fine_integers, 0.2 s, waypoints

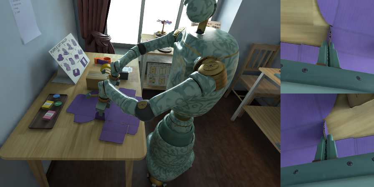R 524 -128 804, 18 -2 -98, -18 -98 -1, 2. L 563 95 804, 17 -4 -98, -18 -98 1, 2. Base. Camera 429 785 1516, -10 -78 -61, -99 5 11
52415,-12784,80369,31128,-2804,2795,204,56273,9533,80371,30910,-2737,2741,203,0,0,0

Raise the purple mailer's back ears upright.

52383,-12773,80342,31068,-2749,2766,14,56109,9702,80415,30944,-2701,2797,39,18,-4,1
